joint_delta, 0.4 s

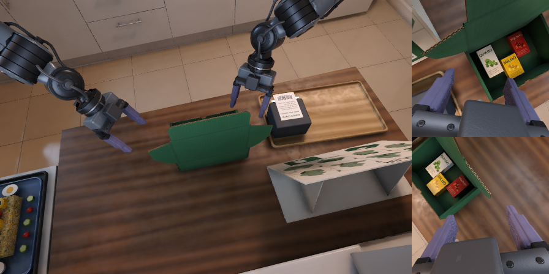R joints 82 58 -117 111 -30 -6 71, 449 -192 1021, 22 45 -87, 89 -45 0, 80. L joints 61 52 -100 119 -38 -39 101, 396 142 983, 35 -26 -90, -56 -83 2, 80. Torso joints 612. Base. Camera 814 1 1594, -49 1 -87, 14 99 -7

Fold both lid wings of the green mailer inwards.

R502442527478477491545500 L567593529459493734241500 B500500500
